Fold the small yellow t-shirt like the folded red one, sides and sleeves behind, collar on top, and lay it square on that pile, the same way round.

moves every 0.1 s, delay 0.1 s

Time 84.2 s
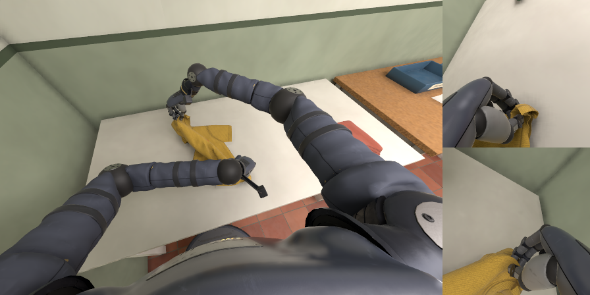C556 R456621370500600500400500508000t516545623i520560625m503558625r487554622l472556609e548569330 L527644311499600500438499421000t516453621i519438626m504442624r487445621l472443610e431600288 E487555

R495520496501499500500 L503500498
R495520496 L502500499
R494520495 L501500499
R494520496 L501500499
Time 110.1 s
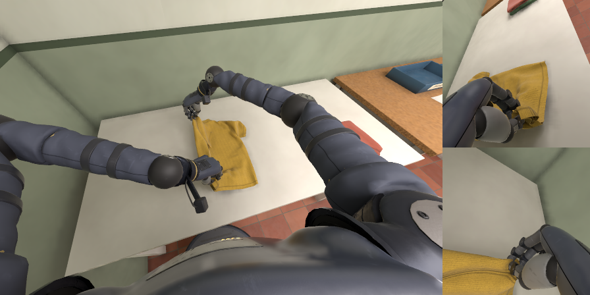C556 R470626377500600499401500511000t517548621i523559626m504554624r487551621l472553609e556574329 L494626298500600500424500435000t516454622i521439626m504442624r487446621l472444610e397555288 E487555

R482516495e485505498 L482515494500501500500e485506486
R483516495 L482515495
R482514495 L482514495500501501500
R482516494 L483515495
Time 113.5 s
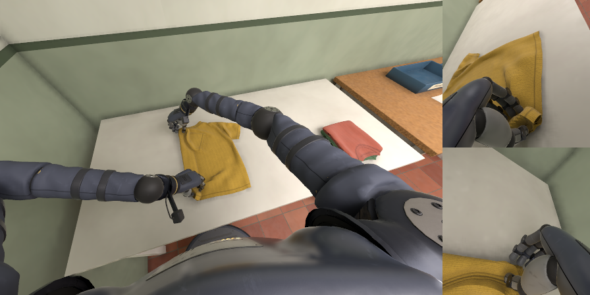C556 R450643371500600500401500512020t515529624i521564625m504565625r487565621l472567609e536580324 L477646296500600500425500434021t515471624i521436625m505434625r487435622l472433610e384567274 E487555

hold
Rt500497500i500503500m500503500r500503500l500503500 Lt500504500i500497500m500497500r500496500l500496500
Rt500495500i500505500m500505500r500505500l500505500 Lt500505500i500495500m500495500r500495500l500494500
hold
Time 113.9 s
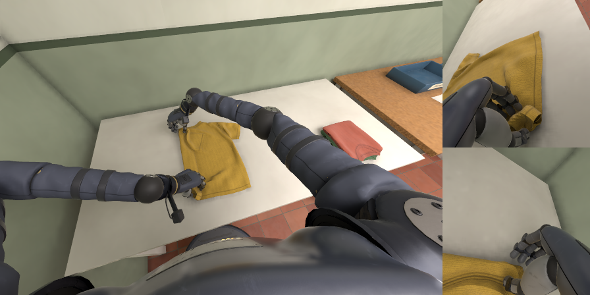C556 R450643371500600500401500512029t515525624i521569625m504569625r487569621l472572609e536580324 L477646296500600500425500434029t515475624i521431625m504431625r487431622l472429610e384567274 E487555

hold
hold
hold
Rt500498500i500502500m500502500r500502500l500502500 Lt500504500i500497500m500496500r500496500l500497500
Lt500505500i500495500m500495500r500495500l500496500
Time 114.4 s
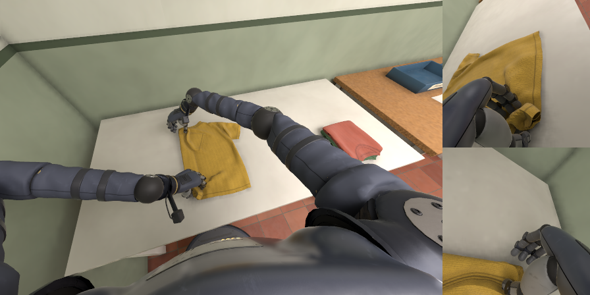C556 R450643371500600500401500512037t515521624i521573625m504574625r487574621l472576609e536580324 L477646296500600500425500434038t515479624i521427625m504427625r487426622l472424610e384567274 E487555

Rt500498500
hold
Lt501503500i500497500m500497500r500497500l500497500
Lt501505500i500495500m500494500r500495500l500495500
hold
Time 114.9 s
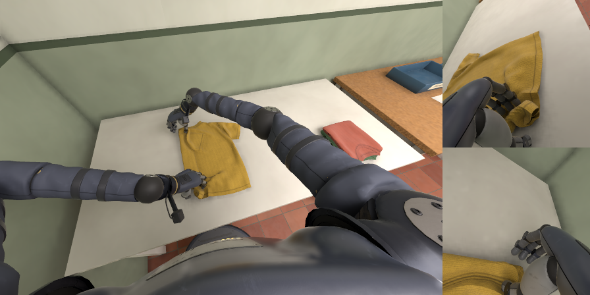C556 R450643371500600500401500512041t515519624i521575625m504575625r487576622l472578609e536580324 L477646296500600500425500434048t515484624i521422625m504422625r487421622l472419610e384567274 E487555

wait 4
Lt500501500
hold
hold
hold
R500496500 L500496500
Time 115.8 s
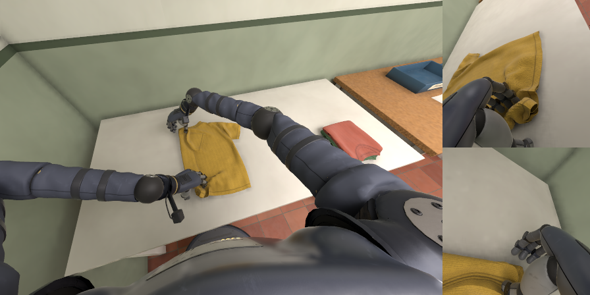C556 R450643371500600500401500512041t515519624i521575625m504575625r487576622l472578609e536580324 L477646296500600500425500434057t515489624i521417625m504417625r487417622l472415610e384567274 E487555

R500491500 L500490500e502490503
R500482499 L501481500
R502475499t500499500i500501500m500501500r500501500l501501500 L502474501
R512474501 L508473502500501501500
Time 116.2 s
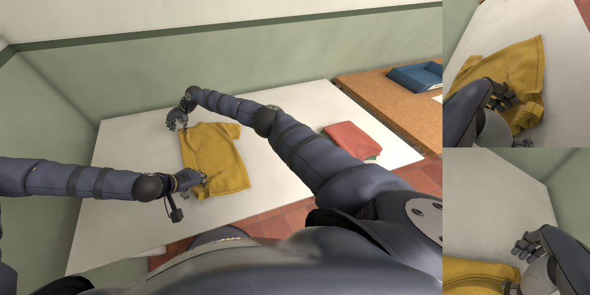C556 R450639371500600500401500512041t515519624i521575625m504575625r487576622l472578609e537579325 L478642296500600500425500434057t515489624i521417625m504417625r487417622l472415610e384563275 E487555

R524477502499501500500t500498500i500501500r500502500l500501500e531489508 L515477504499502501500
R534485503499502500500i500501500r500501500l500501500e538492507 L521484506499502500500
R538490504i500501500m500501500r500501500e539495504 L524489507500502500500
R539494503500501500500i500501500r500501500l500501500e538498502 L525493506
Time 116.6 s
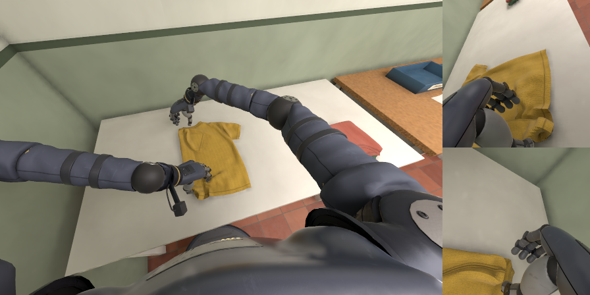C556 R459629372500600500401500513044t515517624i521576625m504576625r487577621l472579609e549574329 L483632298500600500424500435057t515489624i521417625m504417625r487417622l472415610e388556281 E487555

R539496503t500499500i500501500m500502500l500502500e538498499 L524496506500502500500m500501500
R539498503499501500500i500501500r500501500l500501500 L523498506
R539499503499502500500t500498500i500502500r500501500l500501500 L524499506500502500500t500499500m499500500r500501500
R539501503i500501500r500501500 L524500505500503500500i500501500m500501500e522501515
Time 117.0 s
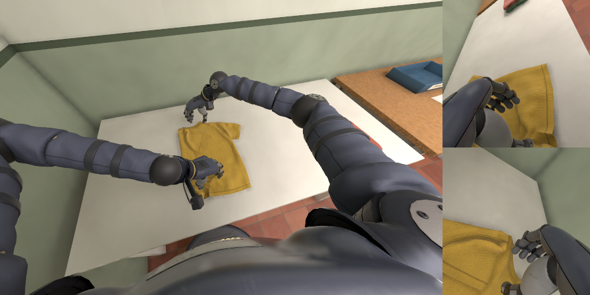C556 R476627374500600500401500515046t515516624i521577625m504578625r487578621l473580609e566574328 L494630301499600500422499437057t515489624i521417625m504417625r487417622l472415610e398556289 E487555

R540501503500501500500i500501500m500501500r500502500l500501500 L523500505m499500500l500501500e521499514
R540501503500501500500r500501500 L523500506501502499500t500494500i500503500m500501500e521501512
R539501503499502500500t501499500i500501500r500501500l500502500 L523500505500503499500t500499500i500501500r500501500
R539502503l500501500 L522501505500503500500t500495500i500502500m500502500
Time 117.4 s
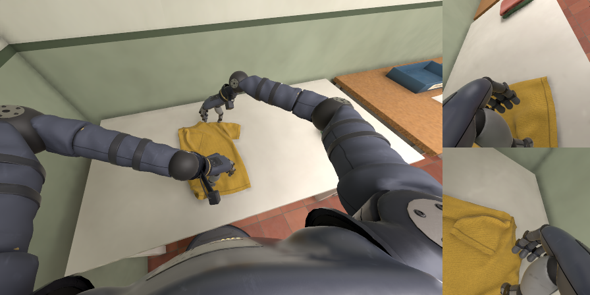C556 R494628375499600501401499517049t514515624i521579625m504579625r487580621l472581609e581574325 L504630303500600500420500440055t515488624i521418625m504418625r487418622l472416610e408556295 E487555

R538503503500501500500t500498500i500501500m500501500r500501500l500501500 L521502505500502500500t500501500i500501500l500501500
R535504502t500499500 L519502505500502500500m500501500
R530504502500501499500e518497492 L516502504
R521503501 L511501502501501500500
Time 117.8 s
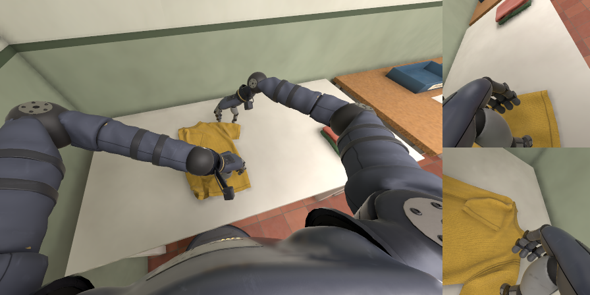C556 R510629376499600500402499519051t515514624i521579625m503580625r487580621l472582609e592575320 L514631306500600499417499444051t515486624i521420625m504419625r487418622l472417610e417557299 E487555

R512502501500501500500 L506500501i500499500
L502500501
R501500500
L500500500
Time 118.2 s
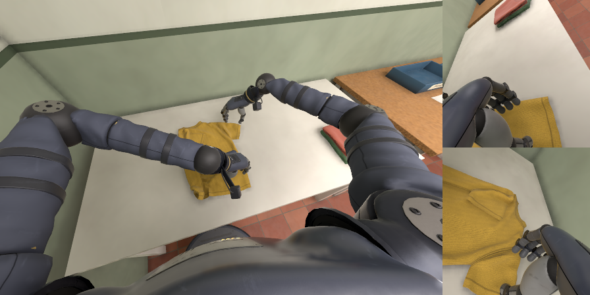C556 R517630377499600500402499520051t515514624i521579625m503580625r487580621l472582609e596574319 L517631307499600500417499444052t515486624i521420625m504419625r487418622l472417610e420558301 E487555

hold
R500501500t500505500i500496500m501496500r500496500l500496500 L501500500500501500500t500496500i500504500m500504500r500504500l500503500
R500503501500498500500i500495500m501495500r500495500l500495500 L502503500500502500500t500495500i500505500m500505500r500505500
R501507502500496500500t500505500i500495500m500495500r500495500l500495500 L504507500500504500500i500505500m500505500r500505500l500503500
R502514504500492500500t500501500i500499500m499500500r500496500l500496500 L508513500500508499500t500496500i500505500m500504500r500505500l500503500
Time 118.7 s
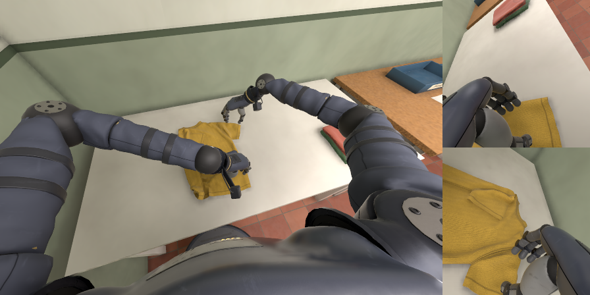C556 R517631377499600500402499518043t515518624i521576625m504576625r487577621l472578609e595574319 L518632307499600500416500446045t515483624i521423625m504423625r487422622l472420610e420558301 E487555

R503520505500488499500t500507499i500496500m500499500l500498500 L512518500500511499500i500502500m500501500l500504500e513501504
R503523506500487499500t500502500i500498500 L514521500500513500500t500492499i500504500m500502500e517501505
R504522506500488500500t500508499i500495499m500497500 L513520501500513500500t500499500i500501500m500501500
R503516505500491500500t500499500i500501500m500498500 L509515501500509499500t500494499i500505500m500503500
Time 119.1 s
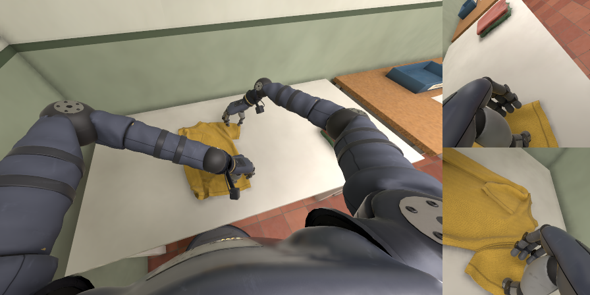C556 R518640379500600500400500501036t515522624i521572625m504575625r487574621l472576609e590578320 L523640307500600500408500461036t515477624i521427625m504426625r487426622l472424610e426559302 E487555

R501509503500494500500t500498500i500501500 L506508500500505499500t500503500i500499500m500501500e506505501
R500504500 L502503499500503500500e503505500
L501500499500501500500m500499500
hold
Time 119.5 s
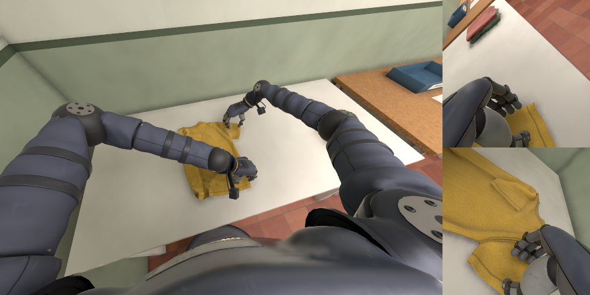C556 R519643380500600500400500494037t515521624i521573625m504573625r487573621l472576609e585581321 L525643307500600500405500469036t515479624i521427625m504428625r487426622l472424610e430560303 E487555

L500500500
R500501500 L500501500
R500504500 L500504500
R500508500 L500508500
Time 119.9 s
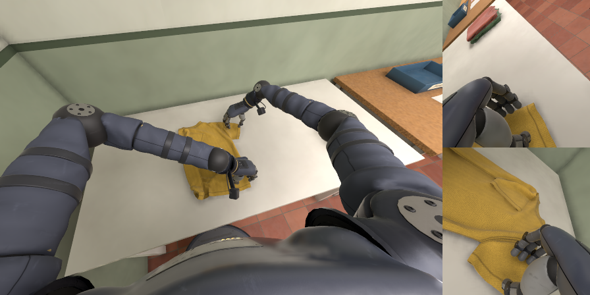C556 R519644381500600500400500494037t515521624i521573625m504573625r487573621l472576609e585581321 L525644307500600500405500468038t515480624i521427625m504427625r487426622l472424610e429561303 E487555

R500509501 L500510500
R500509501 L500509501
R500508500 L500508501
R500506500 L500507500
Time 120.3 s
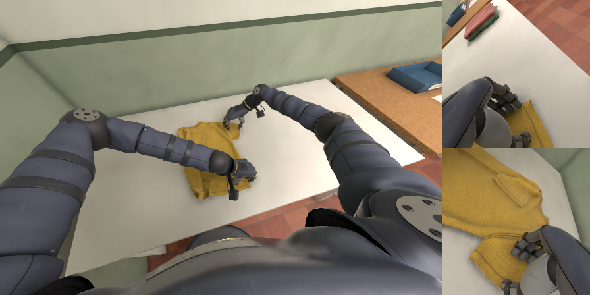C556 R519648381500600500400500494037t515521624i521573625m504573625r487573621l472576609e584583321 L525648307500600500405500468038t515480624i521427625m504427625r487426622l472424610e430564303 E487555

R500505500 L499506499
L499505500t500499501
hold
L499504500
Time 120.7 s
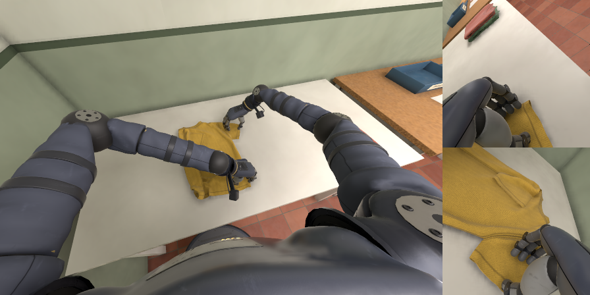C556 R519648381500600500400500494037t515520624i521572625m504573625r487573621l472576609e583583322 L526648308501600500405501468038t515480624i521427625m504427625r487426622l472424610e430565303 E487555

R501504500t500501501i499501501 Lt501499500
Rm500501501 L499504501t501499500m501499501
hold
Ri500502500 Li501500500
Lm500499501
Rm500501500
hold
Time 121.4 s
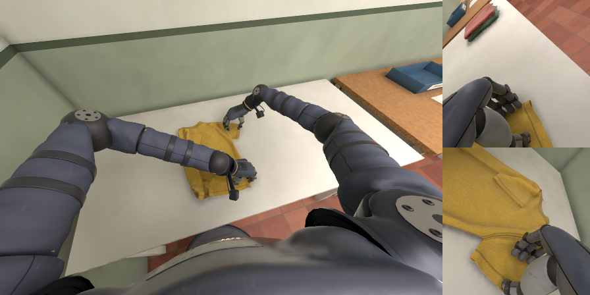C556 R519648381500600500400500494038t515521625i521573626m504573625r487573621l472576609e583583322 L525648308500600500405501468037t515480624i522427625m504427625r487426622l472424610e430565303 E487555

hold
R500504500t500503500i501499500r500497500l500497500 Lm499500500r500503500l501503500
Rt500507499i500497500m500498500r500494500l500493500 Lt501493499i499503500m500502500r500506500l501507500
Rt500511498i500494499m500497499 Lt501486497i499507499m500504499
Rt501512497i500494499m500496499r500496500 Lt502481496i499509498m500505499
Rt501510498i500494499m500496499r500497500l500498500 L499503500i500508498m500505499r500503500l500503500
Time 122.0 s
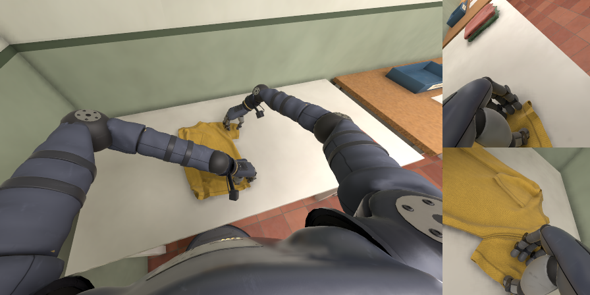C556 R519648381500600500400500494028t515528624i521570625m504571625r487568621l472569609e583583321 L526648308501600500405501469025t515471623i521431625m504430625r487432622l473430610e430565303 E487555

Rt501510498i500494499m500496500l500498500 Lt501491498i500506499m500504500r500503500l500503500
Rm500497500r500498500l500498500 L499503500t500497500m500503500r500504500l500503500
Rt500503499m500498500r500497500l500497500 Lt499501501i500501501r500504500l500503500
Rt499498501i500499500r500497500l500497500 L499504500t499504502i500499501m500501501l500503500
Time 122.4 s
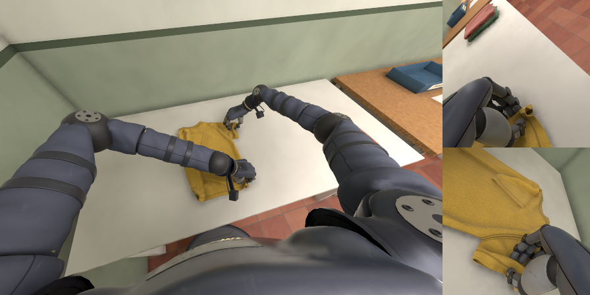C556 R519648381500600500400500494012t516538622i521564624m504567624r487565621l472567609e583583321 L526648307501600500405501469009t517461621i521438624m504435624r487436622l473433610e430565303 E487555

R501503500t499495502r500497500l500497500 Lt499505502r500503500l500503500
R501504500t499494502i500501501m500500501 Lt499505502l500503500
Lt499505501i500498501r500502500
Lt500505501m500500501
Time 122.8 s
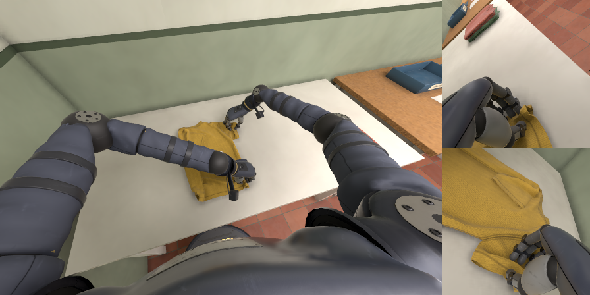C556 R519648381499600500400499494015t515535623i521564625m504566625r487562621l472564609e583583321 L526648308501600500405501469012t515464623i521438624m504436624r487439622l473438610e430565303 E487555

Rt500496501r500501500l500501500 Lt500505501i500498501r500500499l500499500
Ri500500501m500498501r500502500l500502500 Lt500505502i500496501m500498501r500497499l500497500
R502504500t500501500i500499500m500499500r500499500l500499500 Lt500500501i500499501m500499501r500500499l500500499
Rt500507498i500497499m500498499 L498504500t501495499i500501500m500501500r500501500
Rt501510498i500495499m500498499r500497500l501497500 Lt501494498i500503499l500502500
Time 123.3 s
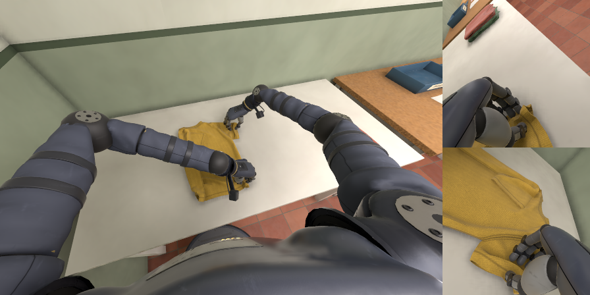C556 R519648381499600500400499494015t515534623i521563625m504565625r487562621l472564609e583583321 L526648308501600500405501469014t515465623i521438625m504436624r487438621l473437609e430565303 E487555

Rt501509498i500495499 L499504501t501493498i500504499m500502500r500502501l500502500
Rt501508498i500495499m500498500 Lt501490497i500506499m500503500
Rt500507498i500495499m500497500r500499500l500498500 Li500505499
Rt500507498m500497500r500498500 Lt500493498i500505499m500502500r500501500
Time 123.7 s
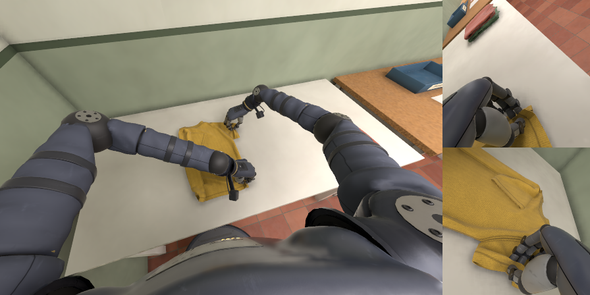C556 R519648381499600500400499494003t516543621i521559624m504562624r487560621l473562609e583583321 L526648308501600500405501469003t516458621i521442624m504439624r487441622l473439609e430565303 E487555

Ri500495499m500497500l500498500 L498504500t500493498m500502500r500502500l500501500
Rt500507497i500494498m500497499r500498500l500498500 Li500505499m500502500l500502500
Rr500498500 Lm500503500
Rt500507497i499493498 Lt501493497i500506498r500501500l500502500
Rm500498500l500499500 Lt501492497i500507498r500502500
L499504500
R501504500 Lm500502499
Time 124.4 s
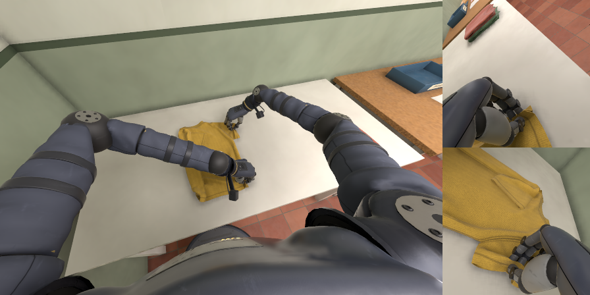C556 R519648381499600500400499494000t516544621i520559624m504559624r487557621l472558609e583583321 L526648308501600500405501469001t516457622i521442624m504441624r487444622l472442609e430565303 E487555

Rt501508497i500493498r500499500 Ll500501500
Rm500498500
Lm500502500
Rl500499500
Rt501509497i500493498
R501502500m500498499 L498503500t500491497
R501499500500500498500 L498502500m500502499
R499493499i499492497r500499500 L498500500500500499500i499507498r500501500
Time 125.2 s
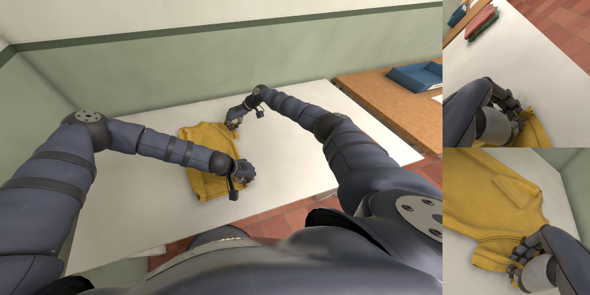C556 R519648381500600500400500494000t516543622i521559625m504558624r487556621l472557609e583583321 L526648307501600500405501469000t516457622i521442625m504441624r487444622l472443609e429565303 E487555

R497487498500499498500t500509496m500498499l500499500 L497498500500500498500m500503499
R495482498500499497500 L497495499500500497500i499508497l500501500
R493481498501499497500 L497493499501500497500t501491496
R490482496501499497500 L496493498501499497500
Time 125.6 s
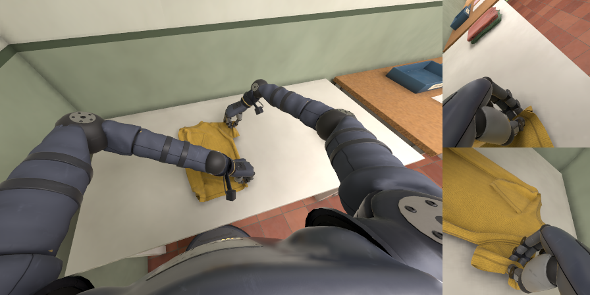C556 R517642380504600500400504493000t516544622i520559625m504558624r487555621l472556609e584580322 L525646307504600501405504469000t516457622i520442625m504442624r487445622l472443609e427566302 E487555

R488483496500499498500 L495494498501499497500
R486484495500499498500 L495495498501500496500
R485485495500499498500 L495495499501500496500
R484487494500499498500 L494495498500500496500
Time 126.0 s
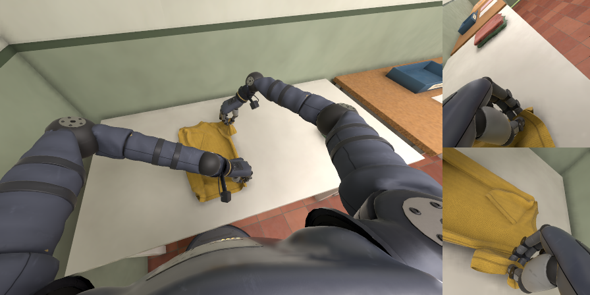C556 R512635378507600501401507491000t516543622i520559625m504558624r487555621l472556609e583577323 L523644306510600502406510468000t516457622i520442625m504442624r487445622l472444609e422567300 E487555

R482488494500499498500 L494495498500500497500
R481489494501499498500e492490505 L493496497501500497500
R481491494501499498500 L493496498501500497500
R481492494500500498500 L493497498501500497500
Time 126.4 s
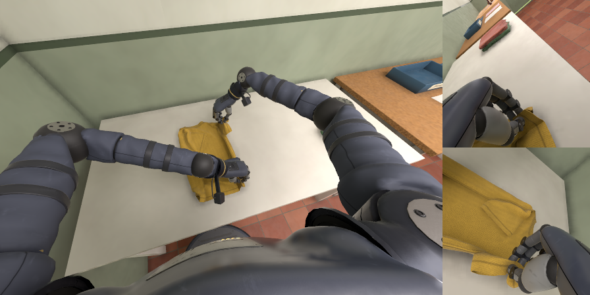C556 R504630376510599502401510490000t516543622i520559625m504558624r487555621l472556609e580574325 L520642306515599503406515468000t516457622i520442625m504442624r487445622l472444609e416569297 E487555

R481494493500499498500 L493497497501500496500
R481496493500499498500 L493498497500500496500
R480498493500499498500 L493498498501500497500
R479499493501499498500 L493499498501500497500
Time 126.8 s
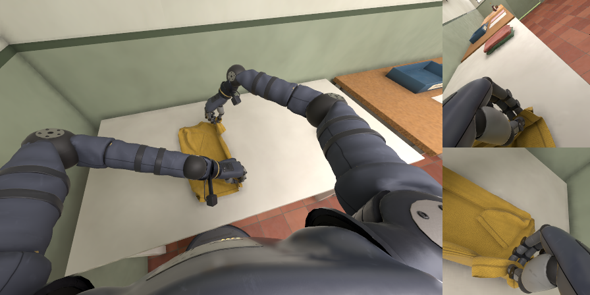C556 R496628373513599502402514489000t516543622i520559625m504558624r487555621l472556609e574572327 L517641305520598504407520468000t516457622i520442625m504442624r487445622l472444609e410571294 E487555

R479500493501499498500 L492499497501500497500
R480501493 L492499497501500497500
R480502493500499498500 L492500498501500496500
R480505493501499498500 L493501497500500496500
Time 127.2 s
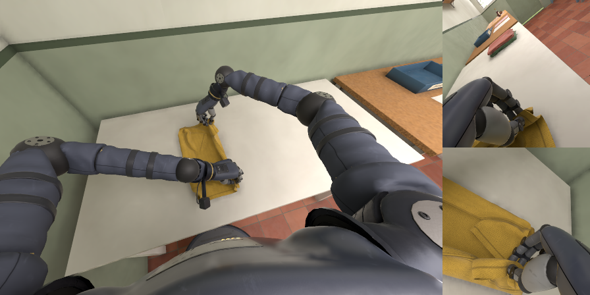C556 R487628370516599503402516488000t516543622i520559625m504558624r487555621l472556609e568572329 L514640304525597506408525469000t516457622i520442625m504442624r487445622l472444609e405573291 E487555

R481507493501499498500 L493501497500500497500
R482509493500499498500 L493502498501500496500
R483510494500499498500 L494503498501500496500
R484513495501499497500e483500500 L494504498501500496500
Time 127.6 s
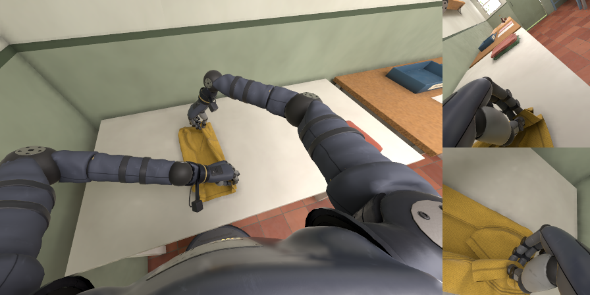C556 R479631367519598504403520486000t516543622i520559625m504558624r487555621l472556609e560573329 L511641303530595507410531469000t516457622i520442625m504442624r487445622l472444609e400576286 E487555

R485515495 L495505498501500496500
R488516496501499498500 L496505498501500496500
R491518496500499497500 L496506499501500496500
R494518497 L497506499501500496500
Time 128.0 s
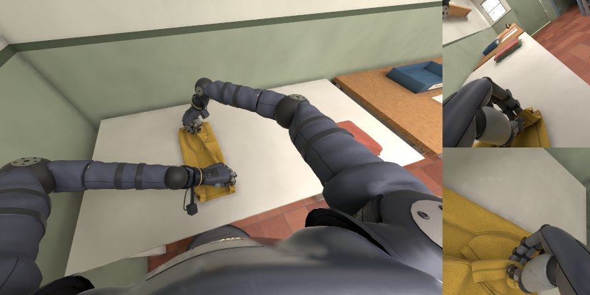C556 R473638365523597505404524485000t516543622i520559625m504558624r487555621l472556609e552574329 L509642302536593508412537470000t516456622i520441625m504442624r487445622l472444609e396581281 E487555

R496516498501499498500 L498505499501500497500
R498511500 L499504500501500498500
R499506500 L500502500500500498500
hold
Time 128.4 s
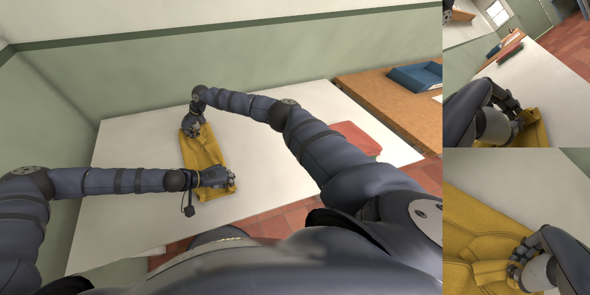C556 R472644364526596506405526484000t516543622i520559625m504558624r487555621l472556609e548577328 L509644302540591510414541470000t516456622i520441625m504442624r487445622l472444609e394584278 E487555

hold
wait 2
R499499499t501508497i500493498m500498500l500501500 L500499500t501493498i500508498l500499500
R498498499t500499500i500498499m500501501r500504500l500504500 L499498500t500501500i500503499m500499500r500496500l500496501
R498496499t499485502i501508500m500510501r500508500l500511500 L498497499t499516502i501492500m500490501r500486500l500490501
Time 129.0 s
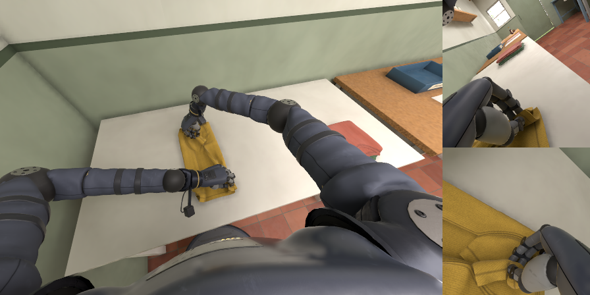C556 R471644364526596506405526484000t516543622i520559625m504558624r487555621l472557609e548577328 L509644302541591509414541470000t516457622i520442625m504442624r487445622l472443609e394585277 E487555

R498496500t499487503i500504501m500505501r500508500l500507500 L498497499t499512502i501496500m500495501r500492500l500493500
R497495500t499482502i500512501m500510501r500509500l500511500 L497496499t499518502i500488501m500490501r500489500l499488500
R495493499t500493501i500504501m500503501l500505500 L496494499t500507501i500496500m500497500r500497500l500494500
R492488498t500493500i500506500m500506500r500508500l500508500 L493488498t500508500i500493500m500494500r500494500l501492500
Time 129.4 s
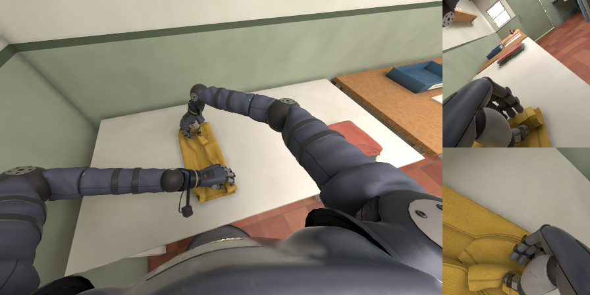C556 R470642364526596506405526484025t515527625i521567626m504567626r487565621l472568609e547576328 L507643301540591509414541470024t515473624i521433625m504433625r487433622l472432610e393583277 E487555

R490483497t500498500i500501500m500502500r500504500l500503500 L489483497t500502500i500498500m500498500r500498500l501497499
R490478498499502501500t500495500i500504500m500504500r500505500l500505500 L485482497500500502500t500504500i500496500m500496500r500495500l500496500
R494477499499503502500t500498500i500502500l500502500 L484483496500500504500
R501479504500506506500t500497500i500503500m500503500r500503500l500503500e514490504 L486486497498500506500i500498500l500498500
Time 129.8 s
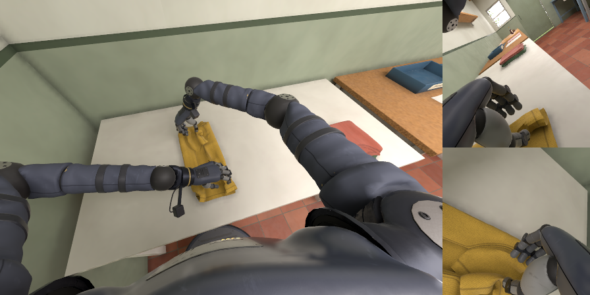C556 R466634363525597505404525486033t515523624i521571626m504571626r487571621l472574609e545573328 L502636300539592509413540470033t515477624i521429625m504429625r487428622l472426609e389576276 E487555

R508482509499509509500t500498500i500503500m500502500r500503500l500502500 L488490498498501509500
R514484514499510510500t500498500r500502500 L490493499498501510500
R517487516499510509500t500498500m500502500r500502500l500502500 L491494500497500510500
R519490517499510509500 L490495500497500511500e511462515
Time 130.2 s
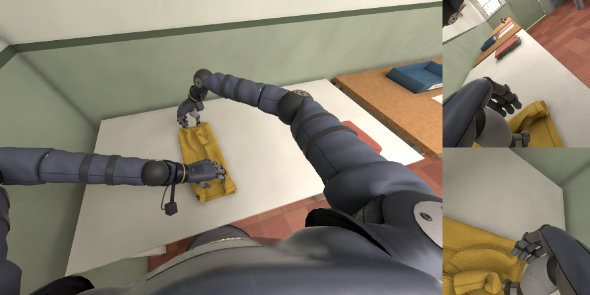C556 R469627368513599502401513498038t515520624i521574626m504574626r487575621l472576609e553571330 L496632299527596507409528469036t515479624i521428625m504428625r487427622l472425609e388563279 E487555

R520493517499511509500t500498500i500502500m500502500r500502500l500502500 L489497500498500511500
R522496515499512507500r500501500 L489498499498500510500
R524498514500512504500t500498500m500502500r500502500l500502500 L489499499498500509500
R525499513500512502500 L488500499498500508500
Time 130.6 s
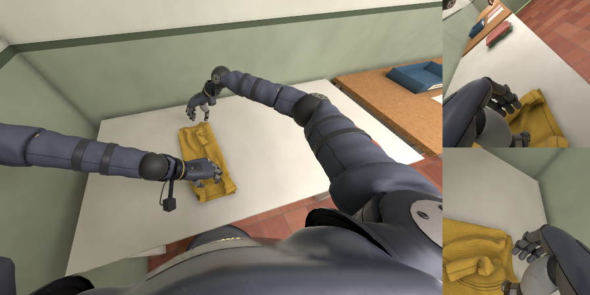C556 R478624375501600500401501515042t515519624i521576626m504576626r487576621l472578609e565573329 L491631299512599503406512468036t515479624i521428625m504428625r487426622l472425609e392549284 E487555

R526500512500512501500t500498500i500501500 L488500499498501507500
R524501511500511500500 L490500500499500506500
R521500509500509499500 L492500500499500504500
R515500506500506500500 L494501499499500503500
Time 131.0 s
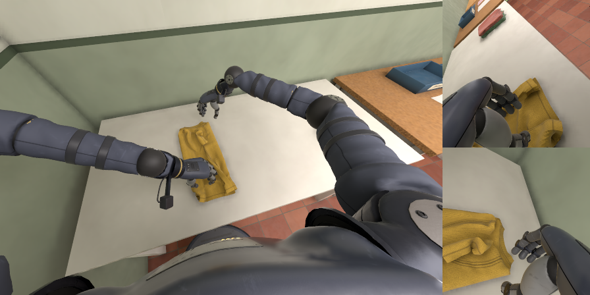C556 R489624380500600499405500532045t514517624i521577626m504577626r487578621l472579609e575573327 L486631299502600501405502468036t515479624i521428625m504428625r487426622l472425609e395540285 E487555

R509500504500504500500 L496501500
R504500501 L498501500500500501500
hold
hold
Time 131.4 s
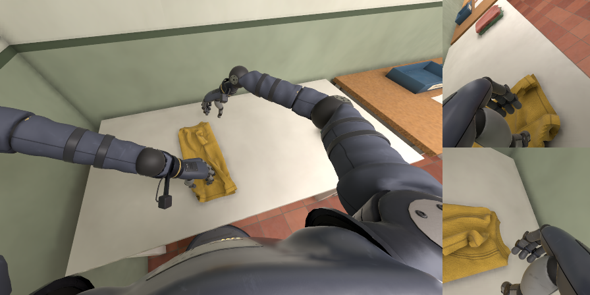C556 R493624381500600499407500537045t514517624i521577626m504577626r487578621l472579609e578573326 L484632299500600500405500468036t515479624i521428625m504428625r487426622l472425609e395538286 E487555

R500501499500498501500t501497500i500503500m500503500r500503500l500503500 L504500500500500501500t500504500i500496500m500496500r500496500l500496500
R500502498501496503500t501492500i500509500m500509500r500509500l501508500 L509500500499500503500t500513500i500487500m500487500r500488500l500488500
R501504496501493506500r500508500e507505497 L516501501498500505500l501490500
R502506494500490508500 L523501502498500507500
